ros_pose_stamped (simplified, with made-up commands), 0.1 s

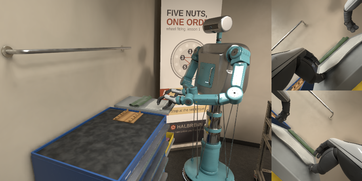R 403 -97 991, 55 -36 -75, 63 -41 66, 32, tips 15 22 124, 22 70 126, 4 69 125. L 524 64 991, 50 -43 -75, -57 49 -66, 33, tips 15 -21 125, 21 -70 126, 4 -69 125. Base. Camera 1006 1283 1439, -22 -94 -24, -97 23 -1
right_pose: {position: {x: 0.4033, y: -0.0966, z: 0.9907}, orientation: {x: 0.822, y: 0.447, z: 0.168, w: 0.310}}
right_gripper: {position: 0.0324}
right_thumb: {thumb_x: 0.0151, thumb_y: 0.0221, thumb_z: 0.1244}
right_index: {index_x: 0.0215, index_y: 0.0698, index_z: 0.1258}
right_middle: {middle_x: 0.0040, middle_y: 0.0691, middle_z: 0.1254}
left_pose: {position: {x: 0.5240, y: 0.0636, z: 0.9912}, orientation: {x: -0.389, y: 0.852, z: -0.319, w: 0.146}}
left_gripper: {position: 0.0332}
left_thumb: {thumb_x: 0.0154, thumb_y: -0.0213, thumb_z: 0.1245}
left_index: {index_x: 0.0208, index_y: -0.0695, index_z: 0.1257}
left_middle: {middle_x: 0.0041, middle_y: -0.0695, middle_z: 0.1255}
base: {forward: 0.0000, left: 0.0000, turn_left: 0.000}

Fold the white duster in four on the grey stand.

right_pose: {position: {x: 0.3951, y: -0.0903, z: 0.9924}, orientation: {x: 0.826, y: 0.449, z: 0.163, w: 0.299}}
right_gripper: {position: 0.0308}
right_thumb: {thumb_x: 0.0151, thumb_y: 0.0232, thumb_z: 0.1244}
right_index: {index_x: 0.0215, index_y: 0.0697, index_z: 0.1258}
right_middle: {middle_x: 0.0040, middle_y: 0.0692, middle_z: 0.1254}
left_pose: {position: {x: 0.5166, y: 0.0692, z: 0.9919}, orientation: {x: -0.391, y: 0.856, z: -0.308, w: 0.140}}
left_gripper: {position: 0.0308}
left_thumb: {thumb_x: 0.0154, thumb_y: -0.0243, thumb_z: 0.1245}
left_index: {index_x: 0.0210, index_y: -0.0702, index_z: 0.1251}
left_middle: {middle_x: 0.0041, middle_y: -0.0694, middle_z: 0.1255}
base: {forward: 0.0000, left: 0.0001, turn_left: 0.000}
